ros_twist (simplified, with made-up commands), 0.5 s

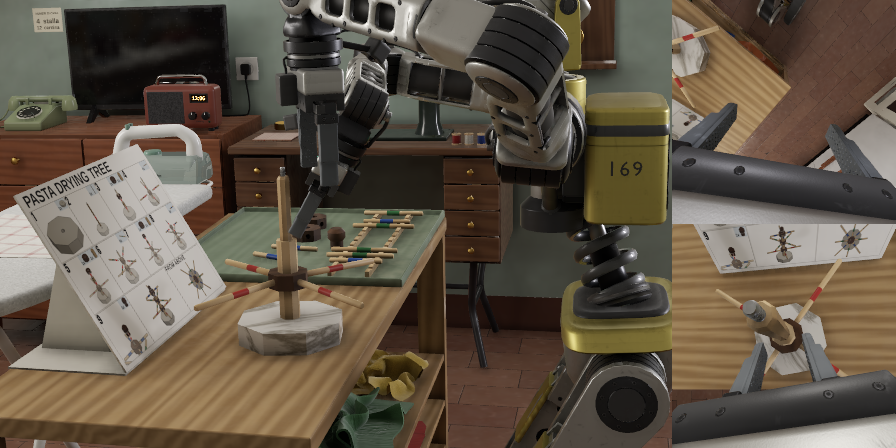R 411 32 983, 50 7 -87, 14 -99 0, 44. L 300 345 1135, 0 0 -100, -42 91 0, 110. Base. Camera -19 1634 1391, 22 -95 -24, -98 -22 -4

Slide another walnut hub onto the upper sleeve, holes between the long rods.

right_twist: {linear: {x: -0.051, y: -0.192, z: -0.028}, angular: {x: 0.03, y: -0.11, z: 0.09}}
right_gripper: {position: 0.044}
left_twist: {linear: {x: 0.000, y: 0.000, z: 0.000}, angular: {x: 0.00, y: 0.00, z: 0.00}}
left_gripper: {position: 0.110}
cmd_vel: {linear: {x: 0.000, y: 0.000}, angular: {z: 0.000}}
